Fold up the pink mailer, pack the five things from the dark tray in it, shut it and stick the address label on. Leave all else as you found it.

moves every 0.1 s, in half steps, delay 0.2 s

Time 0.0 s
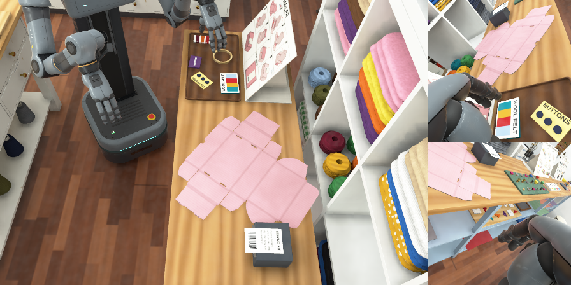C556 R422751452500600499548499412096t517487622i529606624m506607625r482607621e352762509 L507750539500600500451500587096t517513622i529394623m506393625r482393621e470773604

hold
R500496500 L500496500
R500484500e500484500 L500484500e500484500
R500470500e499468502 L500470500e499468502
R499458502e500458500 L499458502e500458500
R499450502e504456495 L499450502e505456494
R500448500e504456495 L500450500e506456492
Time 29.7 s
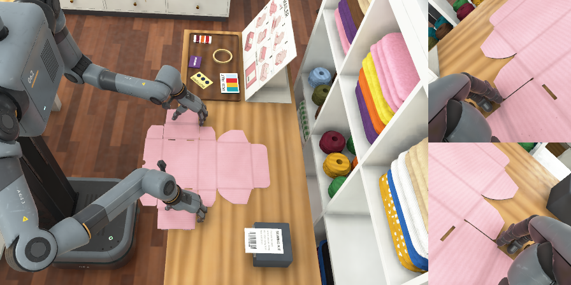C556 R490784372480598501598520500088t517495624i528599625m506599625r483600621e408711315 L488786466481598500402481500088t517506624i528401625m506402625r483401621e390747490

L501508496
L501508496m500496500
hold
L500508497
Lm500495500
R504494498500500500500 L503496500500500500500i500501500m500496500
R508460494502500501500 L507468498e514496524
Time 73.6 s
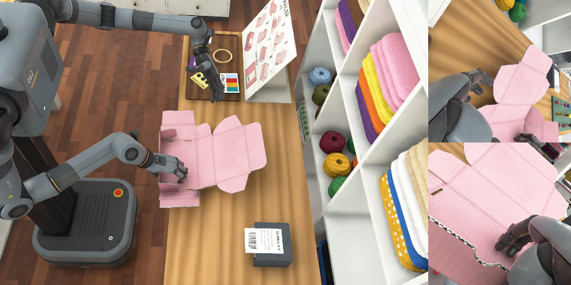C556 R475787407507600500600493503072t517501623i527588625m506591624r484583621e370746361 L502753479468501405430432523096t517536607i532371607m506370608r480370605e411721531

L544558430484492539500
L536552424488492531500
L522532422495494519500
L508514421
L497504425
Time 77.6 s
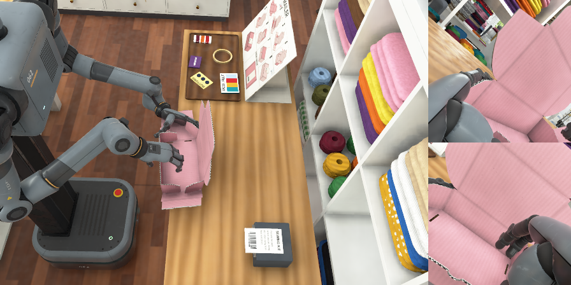C556 R472764404508600504599492514068t517507624i528591625m506591625r484590621e371746359 L482781442509507401400502491096t517537606i532370607m506368607r479369604e375745501

R506480433501428467500t500511499i500496500m500497499 Li500501499
R507488434501432467500t500501500i500501500m500499500
R507492447501448473500t500497500i500499499 Lr500501501
R508496458501460480500 Lt496498501
R509498464501464483500i500499500m500501500
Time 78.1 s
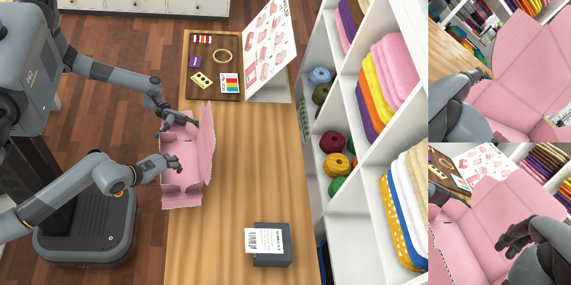C556 R473755389529595515569469566063t517510624i527589625m506588624r484589621e366729326 L482781442509507401400502491096t516537606i532371606m506368607r480370604e375745501

R509500464501466483500 Li500500501
R509500461500466484500e538398443
R512500460499468486500e519450474 Li500500501
R509498466500468484500e497518507
R507498469500466484500e490552525 Lt497498501
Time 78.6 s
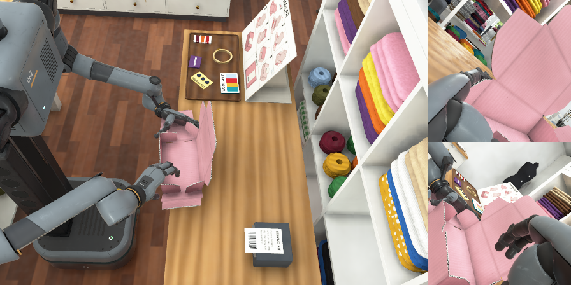C556 R474754379538589526537460584068t517505624i527589625m506589624r484589621e373702305 L482781442509508401400502491096t516537606i532370606m506368607r480370604e375745501

R508498468500464484500 Lr500500501
R511506455505468484500t500502500r500498500
R518520430519476480500t500508500i500497500m500498500
R524536411533486478500t500503500m500496500r500497500
R527550403542500480500t500509500i500495500 Lr500502502
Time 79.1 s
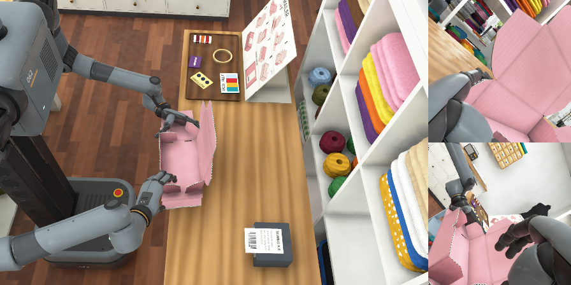C556 R475753369543581540503455589066t517506624i527589625m506589624r484588621e372711309 L482781442509508401400502491096t516537606i532370606m506368607r479368604e375745501

R528562415544510484500t500501500i500499500m500499500 Lt497498501
R527574435543512488500t500503500i500499500m500499500r500498500
R522582469535510492500t500497500i500499500m500498500r500498500
R514586511520504498500e547532538 Lt498498501
R509570530506500502500e529518524 Lr500502501
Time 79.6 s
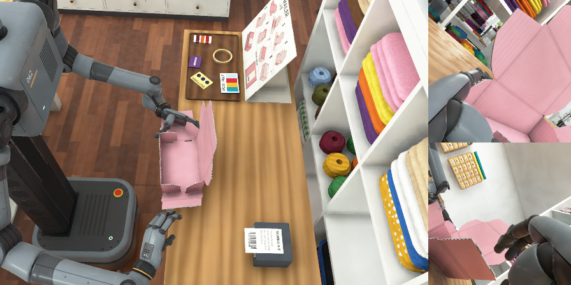C556 R482766348558551563494425566056t517512624i527585625m506586624r484585621e379728323 L482781442510508401400502491096t516537606i532370606m506368607r479368604e375745501

R505538519502500504500 Lr500503501
R503514505500500503500
hold
Li500501500
Lr500500501
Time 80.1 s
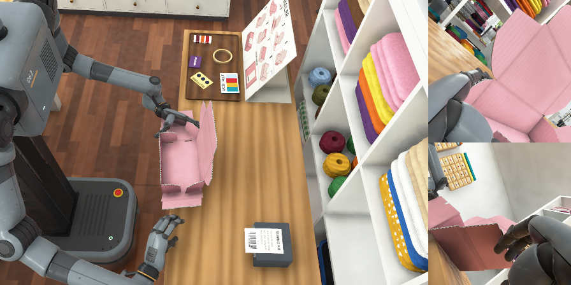C556 R483777352558547566495421561057t517510624i527584625m506584624r484584621e387733329 L482781442509508401400502491096t517537606i532370606m506368607r480371604e375745501

Li500501501
R506506499 Lt498498502
Lr500501501
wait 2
R518502525500496500500
R528500551500492500500t500499500i500501500m500501500r500501500 Lr500501500
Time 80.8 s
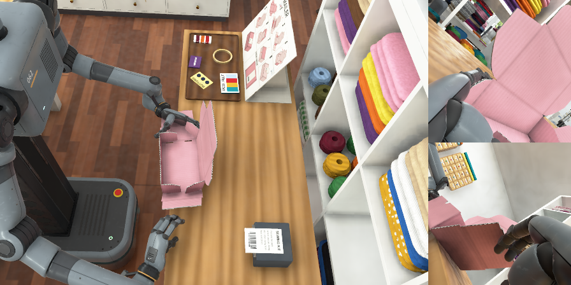C556 R483777352558548566495421561057t517510624i527584625m506584624r484584621e387733329 L482781442510508401400502491096t517537606i532370606m506368607r480369604e375745501

R522492565504494501500
R509486564506498502500t500497500i500503500m500503500r500503500
R500480560504498501500t500497500i500503500m500503500e477508507
R499476558t500497500r500502500e475504503
R505478558497502497500t500497500i500502500m500502500r500502500e475504505 Lt498498501r500500501
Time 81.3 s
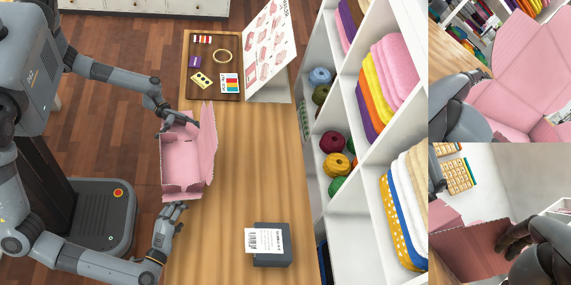C556 R486775365555546569493420559059t517509624i527585625m506585624r484585621e388736333 L482781442510508401400502490096t517537606i532370606m506368607r480370604e375745501

R510482560493504497500i500503500m500502500r500502500
R515490561488502498500t500498500i500504500m500502500r500502500
R516498559484500500500t501500500i500502499m500501500r500501500 Li500502500
R515506554481494505500t500501500m500499500r500499500
R515516548478490508500t500502500i500500499m500497500r500497500
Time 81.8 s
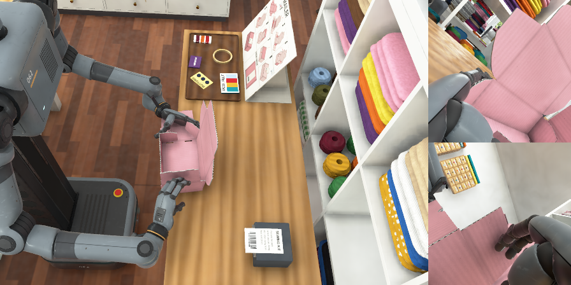C556 R487769381557549566492423563067t517505624i527588625m506589624r484589621e382737334 L482781442510508401400502490096t517537606i532370606m506368607r479369604e375745501

R515520538474490510500t500504500i500497500m500499500 Li500501501
R514520527470490509500t500512500i499491501m500497500r500495500e533478472
R512520520464492509500t501524498i499485500m500493500
R512522517456492510500t502526496i499484499m500491499r501494500 Lr500502501
R511522514451494509500t501512498i499490499m500495499 Li500500501
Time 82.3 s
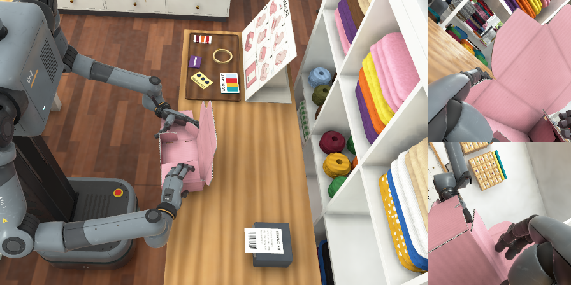C556 R490773392548566558491438578059t517510624i527585624m506587624r484585621e389734330 L482781442510508401400502490096t517537606i532371606m506368607r479369604e375745501

R510520516452494508500t500494500i500501500m500499500r500498500
R507522516455496505500t501496501i500501501r500495500
R506526512459498500500t501504500i500498500m500499500r501493500 L500516497
R505522504464500497500
R503520500468502498500m500499500 L501518496
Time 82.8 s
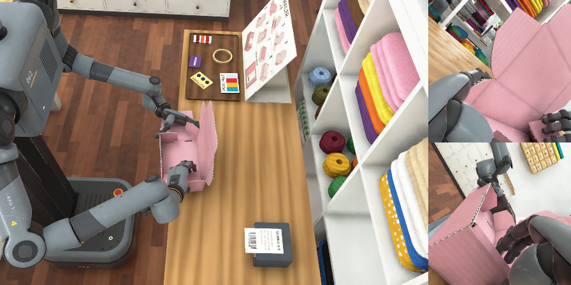C556 R491777394541586531489471595042t516520623i526577624m506580624r484580621e399725323 L482781442510508401400501490096t517537606i532370606m506368607r480370604e375745501

R503522497473502499500t500507499
R503522493476500498500t500506499
R504524488480500499500 L500518497
R504526485484500500500 Lr500500501
R504526483
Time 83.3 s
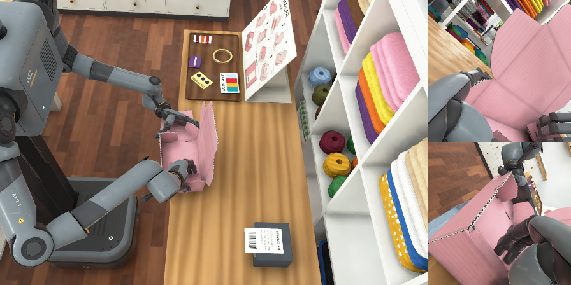C556 R492778395544589505489500599043t517519623i527579624m506579624r485573621e403723322 L482781442510508401400501490096t517537606i532370606m506368607r480370604e375745501

R504528483
R504526480495500503500 Li500502501
R505526478499500504500
R505524478502500504500t500503500
R505522478502500501500 Lr500501500
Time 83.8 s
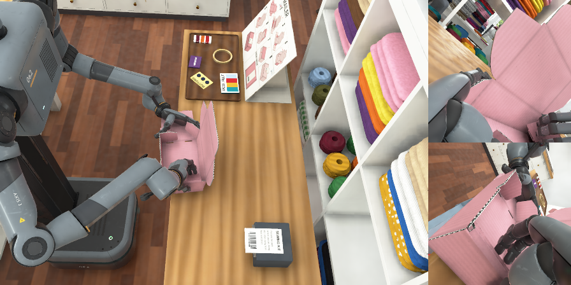C556 R492778395545589502489503599042t517522623i527582624m506579624r485573621e403722322 L482781442509508401400501491096t516537606i532370606m506368607r479369604e375745502

R504522480499502502500
Li500502501
Lt499498501
hold
R505522484
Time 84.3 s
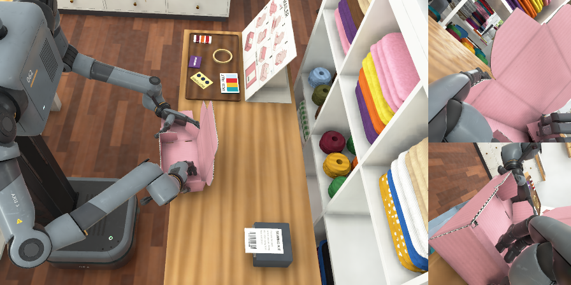C556 R492778394544589507490497599042t517524623i527584624m506581624r485573621e402722321 L482781442509508401400501491096t516537606i532370606m506368607r480370604e375745502

Lt500498502
Li500502502r500499500
hold
hold
hold
Lr500501500
hold
Li500503502
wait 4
R505526484487500503500
R504532485476500501500 Lt500498501
R503536484474500500500
hold
R503534477 Lr500499500
